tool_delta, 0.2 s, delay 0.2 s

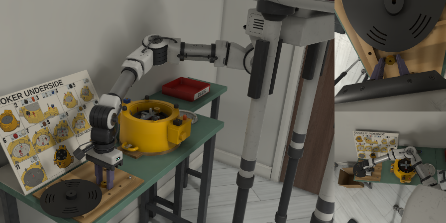R -169 666 937, -1 100 -1, -83 0 55, 33. Base. Camera 1447, 2 41 91, 100 -4 0

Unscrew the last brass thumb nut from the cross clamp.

R500500494500500500498 B500500500
